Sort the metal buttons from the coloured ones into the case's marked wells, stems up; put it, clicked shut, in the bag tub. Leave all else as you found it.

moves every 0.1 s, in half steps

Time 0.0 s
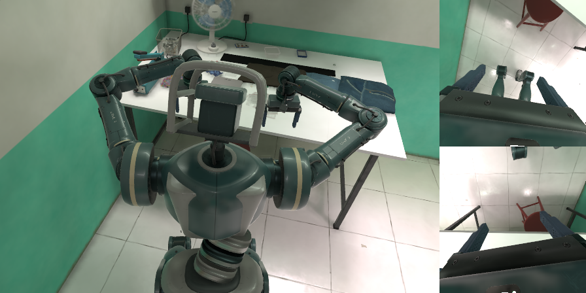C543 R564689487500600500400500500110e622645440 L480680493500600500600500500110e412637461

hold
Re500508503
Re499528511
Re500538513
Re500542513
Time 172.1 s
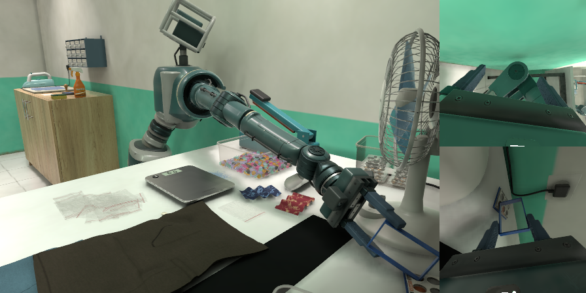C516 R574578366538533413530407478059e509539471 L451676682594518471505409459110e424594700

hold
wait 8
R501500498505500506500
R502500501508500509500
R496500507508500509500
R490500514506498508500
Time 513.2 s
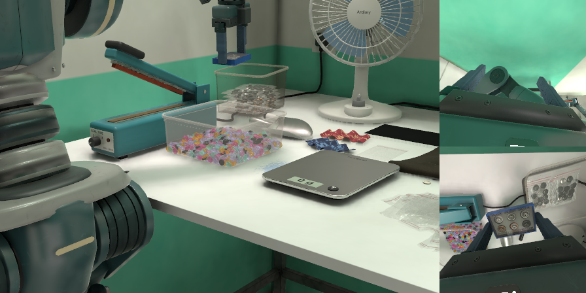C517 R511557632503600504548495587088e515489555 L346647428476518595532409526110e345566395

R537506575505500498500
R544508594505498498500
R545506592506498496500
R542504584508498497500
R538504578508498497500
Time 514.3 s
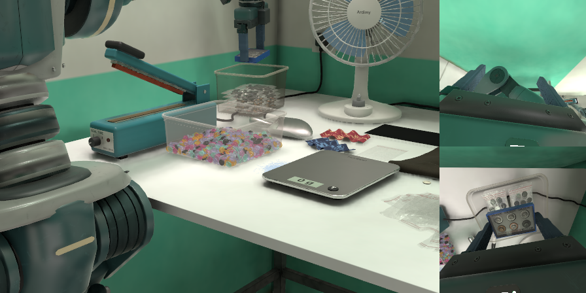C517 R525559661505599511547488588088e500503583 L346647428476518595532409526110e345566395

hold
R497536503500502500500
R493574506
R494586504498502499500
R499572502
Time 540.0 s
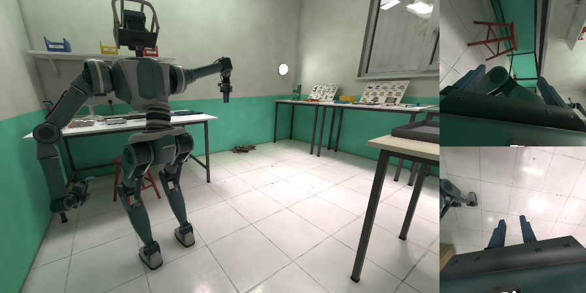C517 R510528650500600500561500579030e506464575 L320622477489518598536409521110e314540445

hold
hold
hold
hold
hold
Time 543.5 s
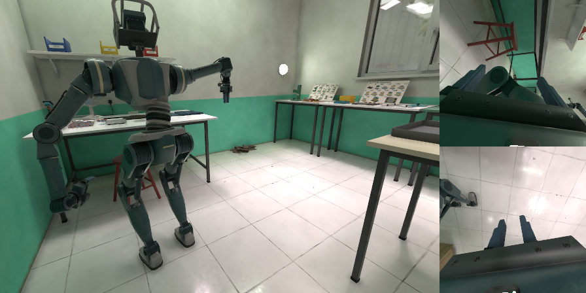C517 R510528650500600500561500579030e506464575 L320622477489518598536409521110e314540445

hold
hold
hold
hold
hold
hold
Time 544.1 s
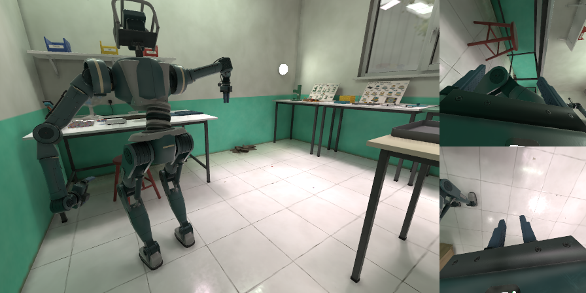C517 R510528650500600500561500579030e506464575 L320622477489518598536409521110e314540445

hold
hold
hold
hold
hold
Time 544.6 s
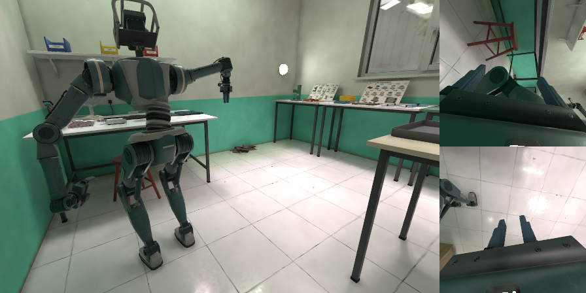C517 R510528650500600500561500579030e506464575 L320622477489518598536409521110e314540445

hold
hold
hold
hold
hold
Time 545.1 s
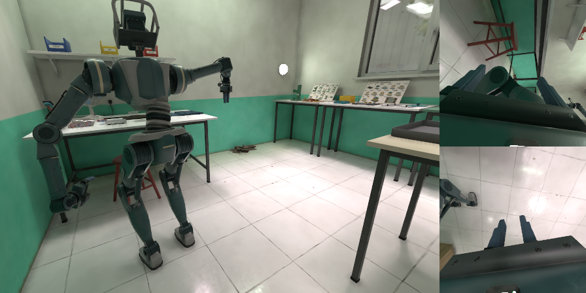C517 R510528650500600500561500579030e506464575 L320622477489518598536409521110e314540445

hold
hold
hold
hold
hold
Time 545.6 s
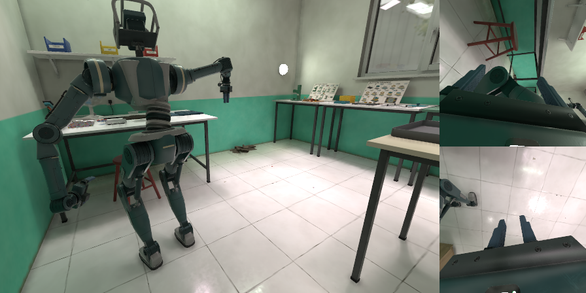C517 R510528650500600500561500579030e506464575 L320622477489518598536409521110e314540445

hold
hold
hold
hold
hold
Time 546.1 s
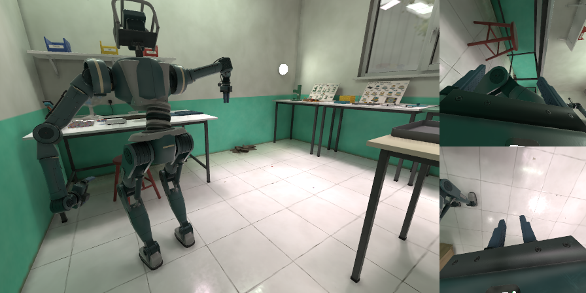C517 R510528650500600500561500579030e506464575 L320622477489518598536409521110e314540445

hold
hold
hold
hold
hold
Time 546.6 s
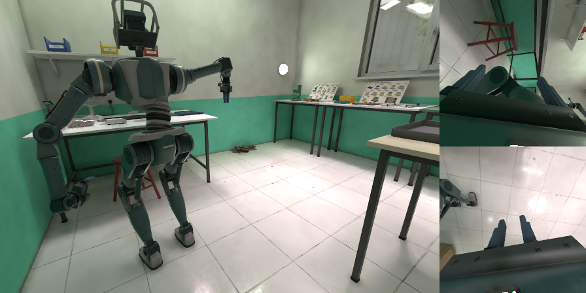C517 R510528650500600500561500579030e506464575 L320622477489518598536409521110e314540445

hold
hold
hold
hold
hold
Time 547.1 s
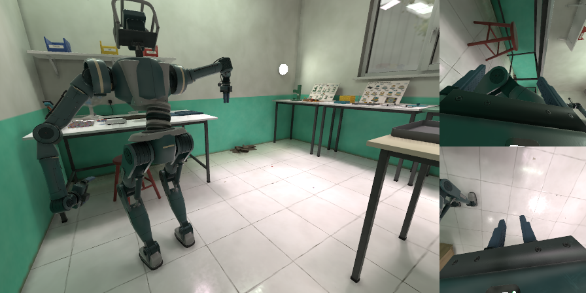C517 R510528650500600500561500579030e506464575 L320622477489518598536409521110e314540445

hold
hold
hold
hold
hold
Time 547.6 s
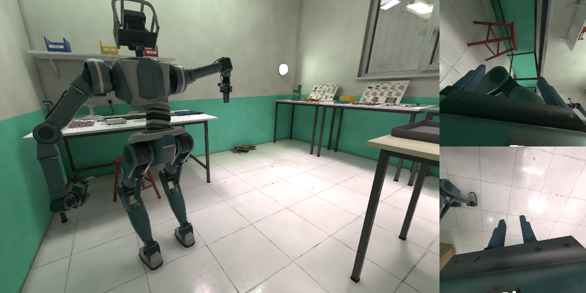C517 R510528650500600500561500579030e506464575 L320622477489518598536409521110e314540445

hold
hold
hold
hold
hold
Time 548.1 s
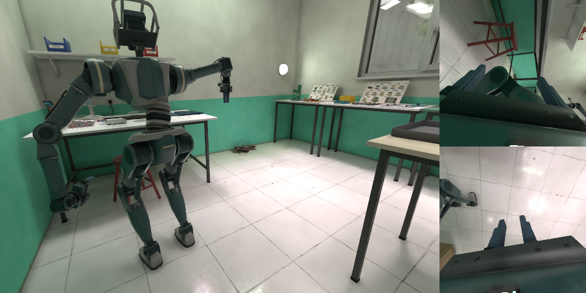C517 R510528650500600500561500579030e506464575 L320622477489518598536409521110e314540445

hold
hold
hold
hold
hold
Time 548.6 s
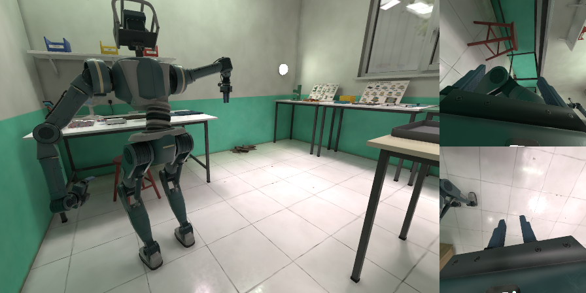C517 R510528650500600500561500579030e506464575 L320622477489518598536409521110e314540445

hold
hold
hold
hold
hold
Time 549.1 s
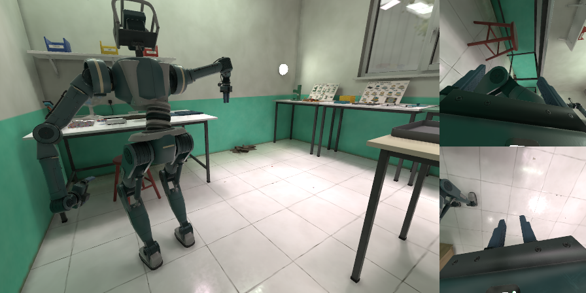C517 R510528650500600500561500579030e506464575 L320622477489518598536409521110e314540445

hold
hold
hold
hold
hold
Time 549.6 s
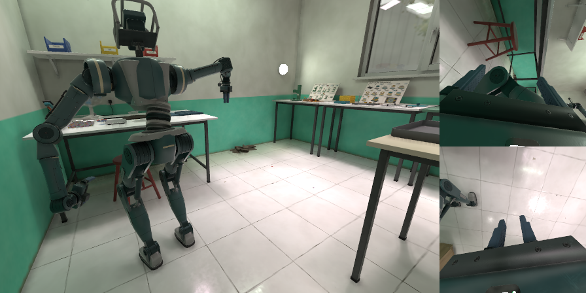C517 R510528650500600500561500579030e506464575 L320622477489518598536409521110e314540445

hold
hold
hold
hold
hold
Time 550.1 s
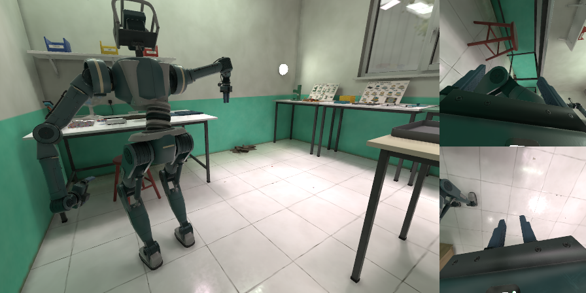C517 R510528650500600500561500579030e506464575 L320622477489518598536409521110e314540445

hold
hold
hold
hold
hold
hold
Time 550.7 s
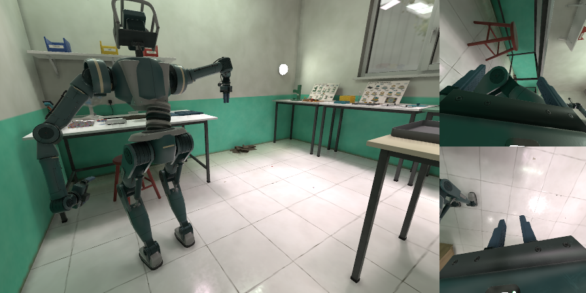C517 R510528650500600500561500579030e506464575 L320622477489518598536409521110e314540445

hold
hold
hold
hold
hold
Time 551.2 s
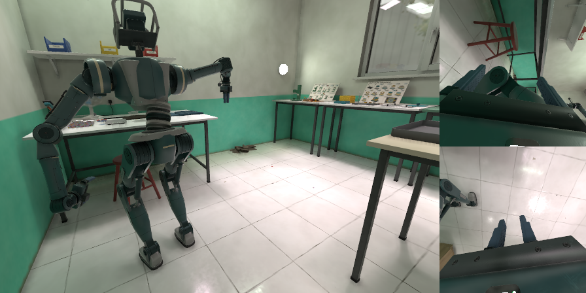C517 R510528650500600500561500579030e506464575 L320622477489518598536409521110e314540445

hold
hold
hold
hold
hold
hold
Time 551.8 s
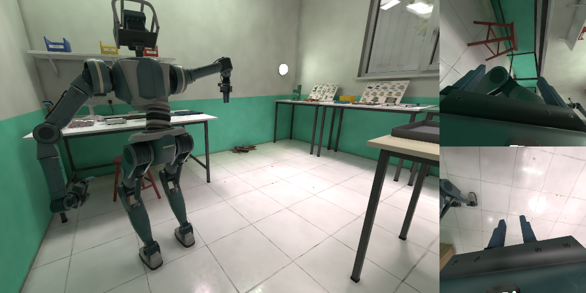C517 R510528650500600500561500579030e506464575 L320622477489518598536409521110e314540445

hold
hold
hold
hold
hold
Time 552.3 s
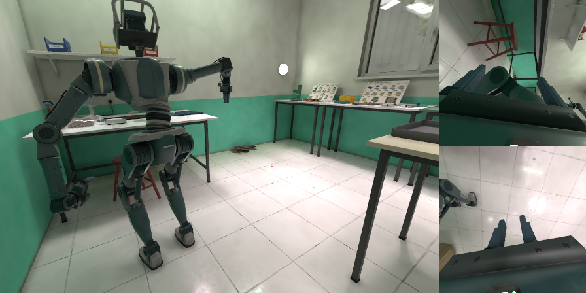C517 R510528650500600500561500579030e506464575 L320622477489518598536409521110e314540445

hold
hold
hold
hold
hold
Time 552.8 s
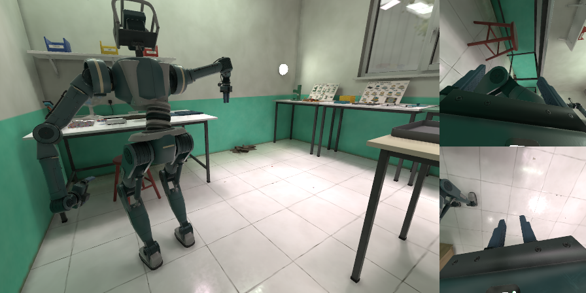C517 R510528650500600500561500579030e506464575 L320622477489518598536409521110e314540445

hold
hold
hold
hold
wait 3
B500498500
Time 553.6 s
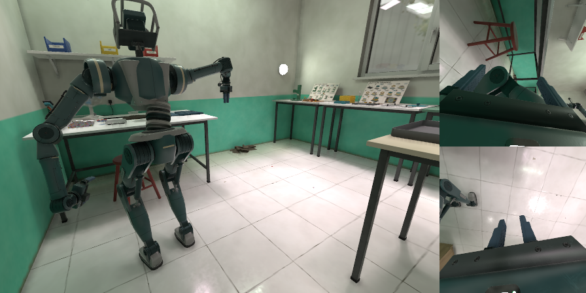C517 R510528650500600500561500579030e506464575 L320622477489518598536409521110e314540445

B499496500
B499495500
B498494499
B498493499
B497491499
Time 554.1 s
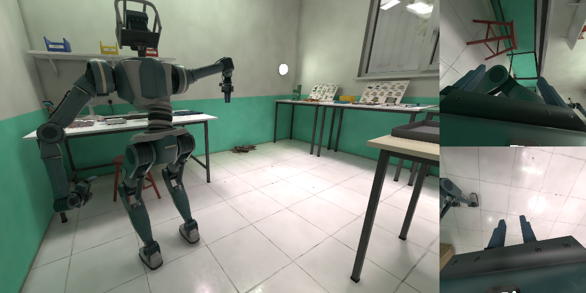C517 R513528651500600500561500579030e508464576 L322622479489518598536409521110e317540446

B497490500
B497489500
B497488499
B496486498
B495485499
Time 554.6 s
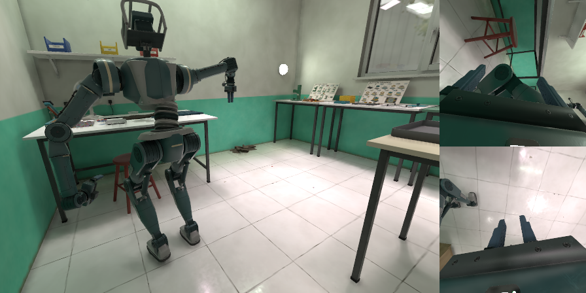C517 R520528654500600500561500579030e514464579 L329622482489518598536409521110e322540449

B495484499
B495483499
B495481498
B494480498
B494479499
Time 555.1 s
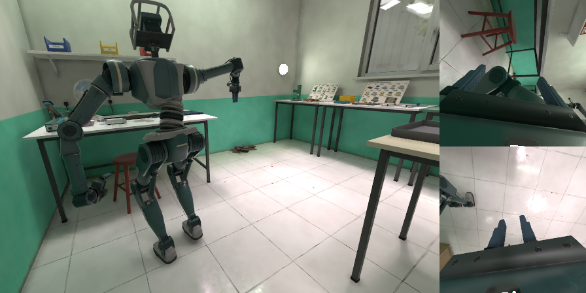C517 R530528657500600500562500579030e524464582 L338622487490518598536409521110e331540454

B494478499
B494476498
B493475498
B492474498
B492474498
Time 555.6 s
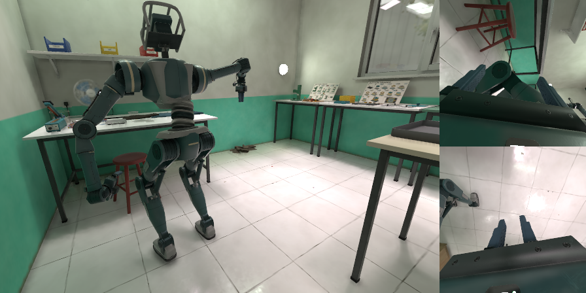C517 R544528663500600500562500578030e536464588 L350622494490518598536409520110e343540460

B492473498
B492472498
B492470498
B491470498
B491469497
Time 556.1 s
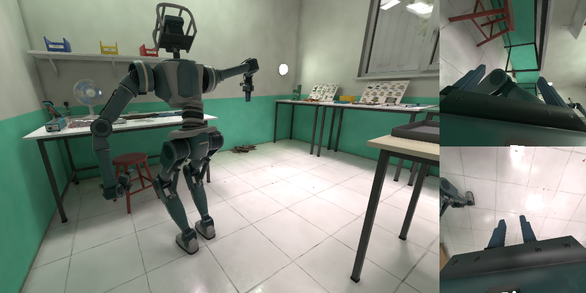C517 R559528669500600500563500578030e551464593 L365622501491518598536409520110e357540468

B491468497
B491467498
B490466498
B490466497
B489465497
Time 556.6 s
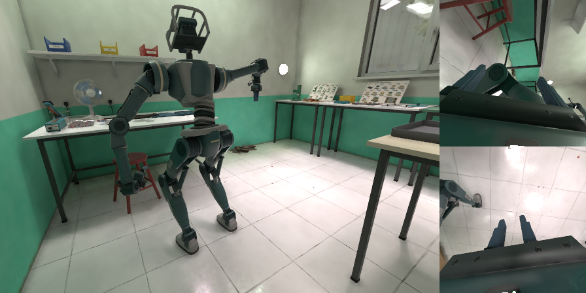C517 R578528675500600500564500577030e569464600 L381622509492518598536409520110e373540476

B489463497
B489462497
B490463497
B489463498
B489462498
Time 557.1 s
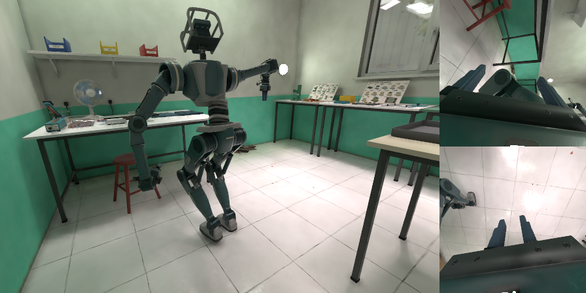C517 R598528682500600500564500577030e588464607 L400622518493518598536409519110e391540485

B489461497
B489460497
B488460497
B488460497
B488460497
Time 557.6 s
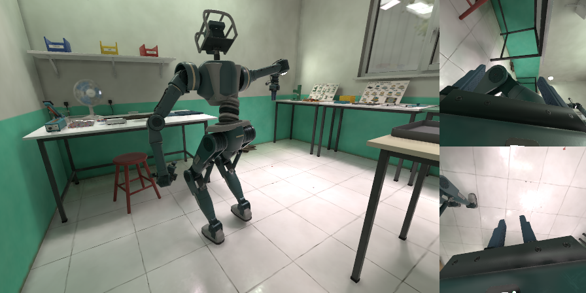C517 R621528689500600500565500576030e609464615 L420622528494518598537409519110e411540495

B488459497
B488459497
B488458496
B488459497
B488458497
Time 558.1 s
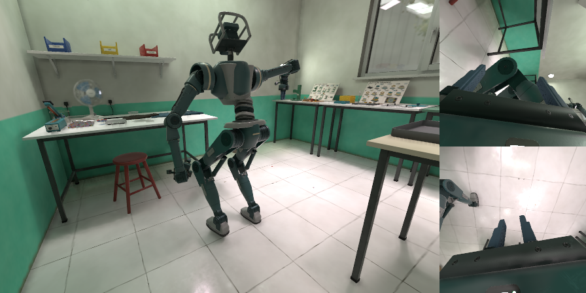C517 R641528696500600500566500575030e631464622 L439622537495518598537409519110e432540505

B488458497
B488458497
B488457497
B488458497
B488458496
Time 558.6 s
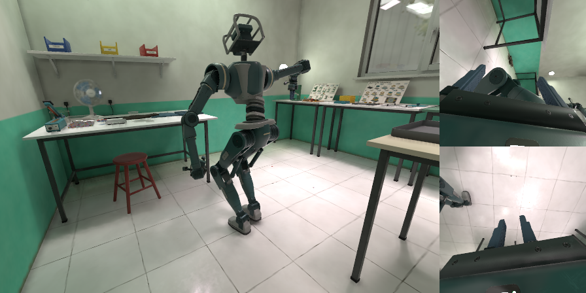C517 R667528704500600500567500574030e654464630 L463622548497518598537409518110e453540515

B488459497
B488459497
B488459497
B488459497
B488459497
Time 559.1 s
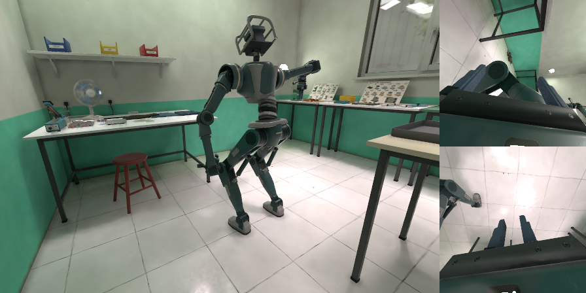C517 R690528711500600500568500573030e676464636 L484622557498518598537409518110e474540524

B488459497
B488459497
B488460497
B488460497
B489461497
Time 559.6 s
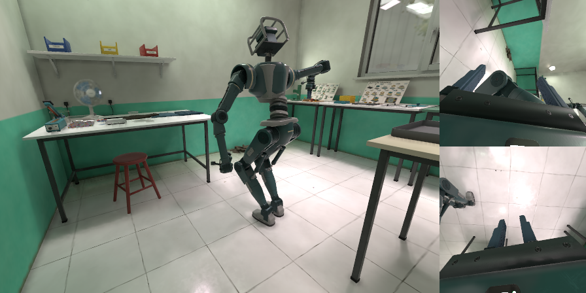C517 R713528717500600500569500573030e698464643 L505622565499518598538409517110e494540533

B489461497
B489463497
B489463497
B489463497
B490464497
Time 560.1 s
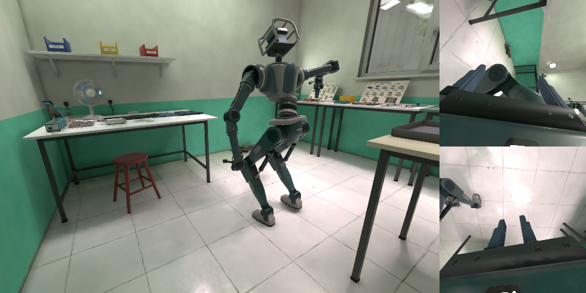C517 R732528722500600500569500572030e718464649 L523622573500518598538409517110e514540541

B490465497
B490466498
B490466498
B491467497
B491468497
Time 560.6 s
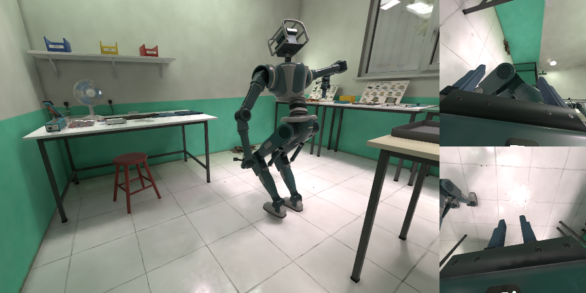C517 R753528728500600500570500571030e737464654 L542621581501518598538409517110e531540548

B491469498
B491469498
B491470498
B492471498
B492472498
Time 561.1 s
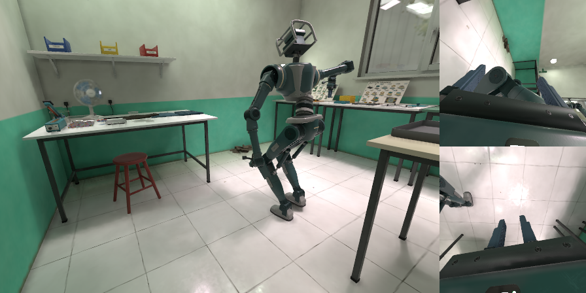C517 R770528732500600500571500571030e754464659 L558622586502518598538409516110e547540554

B492474498
B492475498
B493475498
B494476498
B494478498
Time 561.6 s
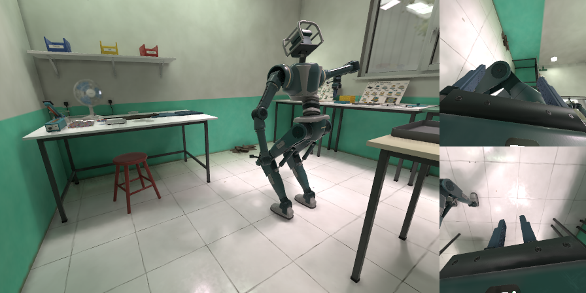C517 R784528736500600500571500570030e767464662 L571621591502518598538409516110e560540559

B494479498
B494480499
B494481499
B495483499
B495484498
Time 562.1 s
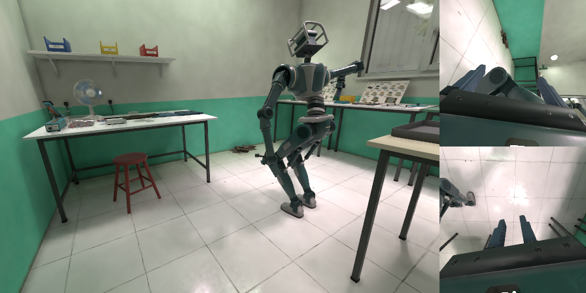C517 R795528738500600500572500570030e778464665 L581621595503518598538409516110e570540563

B496485499
B496486499
B496487499
B497488499
B497490499
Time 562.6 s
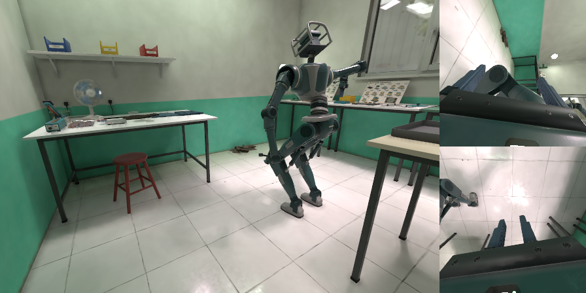C517 R801528740500600500572500570030e786464667 L587622597503518598538409516110e577540566

B498491499
B498492500
B498494500
B498495500
B499497499
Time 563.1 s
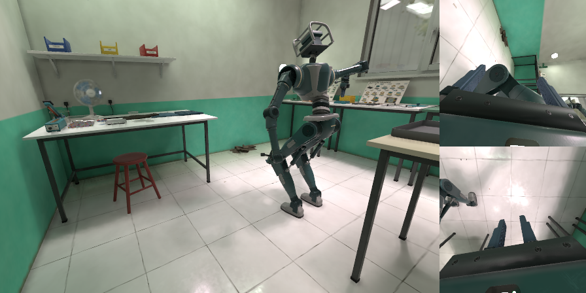C517 R806528741500600500572500569030e790464668 L591622599503518598538409516110e581540567

B499498500
hold
hold
hold
hold
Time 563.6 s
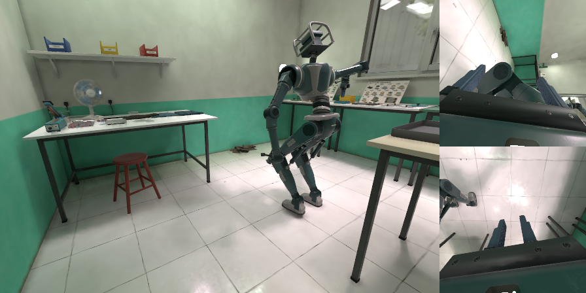C517 R806528741500600500572500569030e790464668 L592622599503518598538409516110e581540567

hold
hold
hold
hold
hold
hold
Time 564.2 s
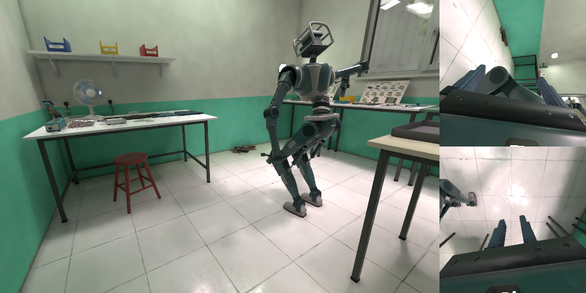C517 R806528741500600500572500569030e790464668 L592622599503518598538409516110e581540567

hold
hold
hold
hold
hold
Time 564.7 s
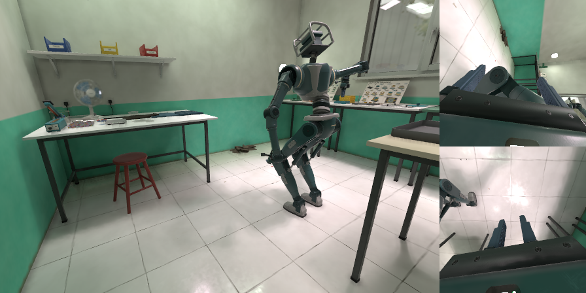C517 R806528741500600500572500569030e790464668 L592622599503518598538409516110e581540567

hold
hold
hold
hold
hold
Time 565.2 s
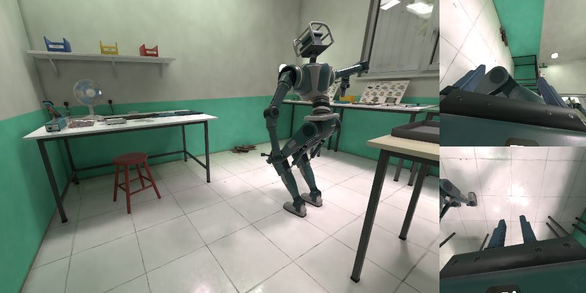C517 R806528741500600500572500569030e790464668 L592622599503518598538409516110e581540567

hold
hold
hold
hold
hold
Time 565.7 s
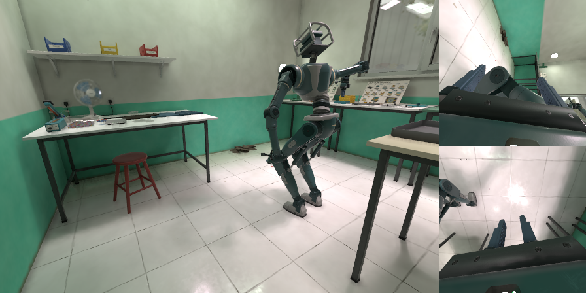C517 R806528741500600500572500569030e790464668 L592622599503518598538409516110e581540567

hold
hold
hold
hold
hold
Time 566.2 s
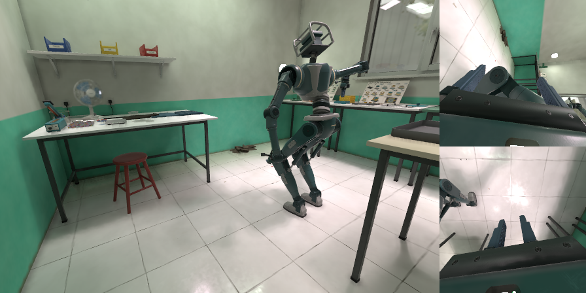C517 R806528741500600500572500569030e790464668 L592622599503518598538409516110e581540567

hold
hold
hold
hold
hold
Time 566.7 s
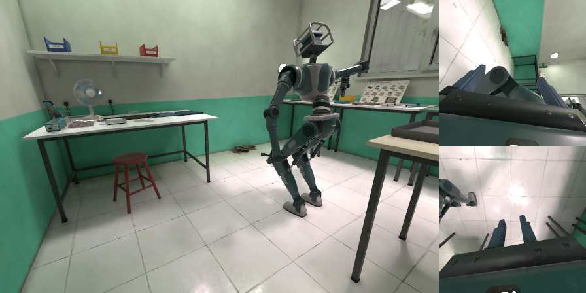C517 R806528741500600500572500569030e790464668 L592622599503518598538409516110e581540567

hold
hold
hold
hold
hold
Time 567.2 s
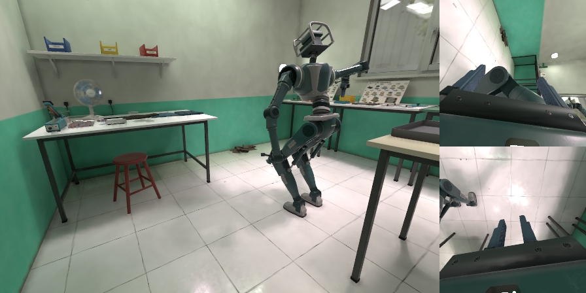C517 R806528741500600500572500569030e790464668 L592622599503518598538409516110e581540567

hold
hold
hold
hold
hold
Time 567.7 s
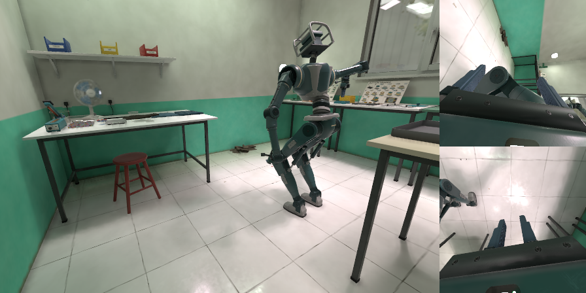C517 R806528741500600500572500569030e790464668 L592622599503518598538409516110e581540567

hold
hold
hold
hold
hold
